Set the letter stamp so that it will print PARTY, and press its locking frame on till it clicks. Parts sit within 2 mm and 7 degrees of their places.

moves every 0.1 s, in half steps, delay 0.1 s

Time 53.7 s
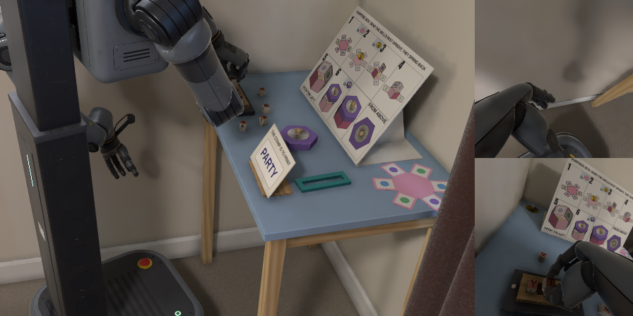C535 R508692625501598517600500493003t517532623i524558624m506544564r486542556e499660530 L430773614553581475540451423096t517513622i529394623m506393625r482393621e368654574

R503510502
R503510502
R502512501
R502510501
R500510500502500501500
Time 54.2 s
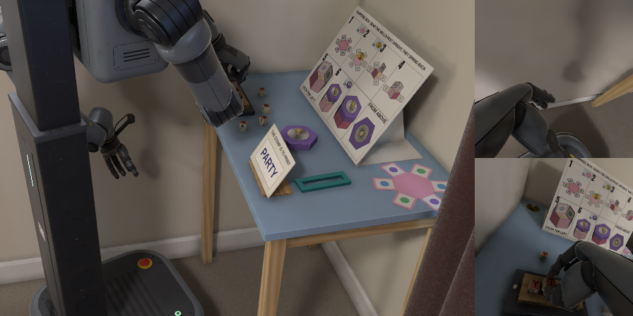C535 R509694625500598518600501493003t517532623i524558624m506544564r486542556e499660530 L430773614553581475540451423096t517513622i529394623m506393625r482393621e368654574

R500508500
R501508498
R500508500
R500508500
R500506500
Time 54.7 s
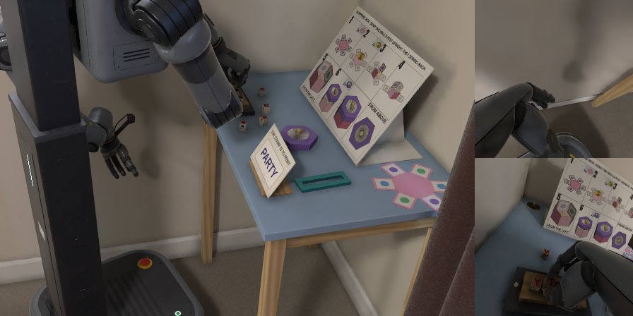C535 R509697625500598519600501493003t517532623i524558624m506544564r486542556e499661529 L430773614552581475540451423096t517513622i529394623m506393625r482393621e368654574

R501508498
R500508500
hold
R500500500
hold
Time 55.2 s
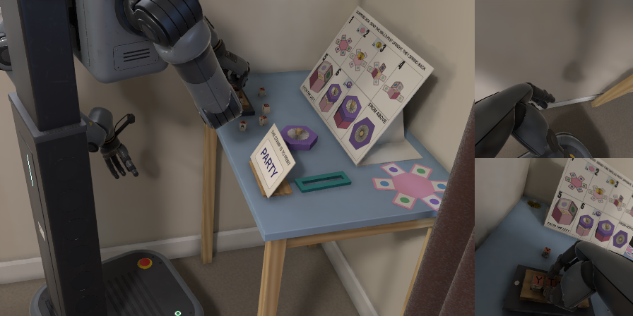C535 R509699625500598519600501493003t517532623i524558625m506544564r486542556e498661529 L430773614553581475540451423096t517513622i529394623m506393625r482393621e368654574

hold
R500502500t501507498i499494498
Rt500502500i500498500
Rt500499500i500501500
R500500500t500498500i500501500
Rt500497500i500502500
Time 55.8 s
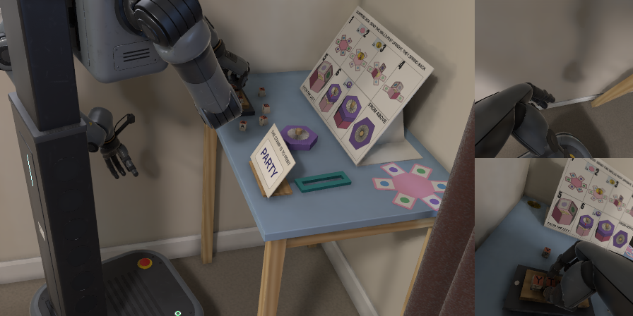C535 R509699625500598519600501493005t516531623i525560625m506544564r486542556e498661529 L430773614553581475540451423096t517513622i529394623m506393625r482393621e368654574

R500498500t500497500i500502500
R500494500t501493500i501508500m500500502r500499502
R500488500i501508500m500500506r500499505
R500472500t500496500r500498507
R502458494500496500500m500500506r500498506
